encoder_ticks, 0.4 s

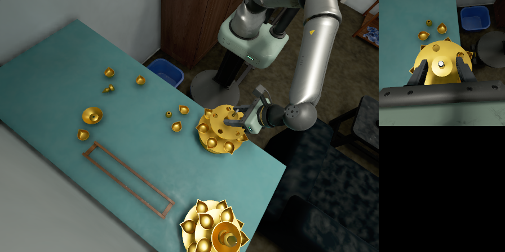R joints -42 47 -19 67 -17 85 -59, 589 206 221, -1 -58 -81, -100 0 1, 54. Torso joints 481. Camera 968 187 808, -39 -12 -91, -58 80 15
1575,2587,1833,2807,1849,3020,1371,54,481

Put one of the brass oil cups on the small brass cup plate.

1582,2585,1831,2753,1863,3082,1382,54,481
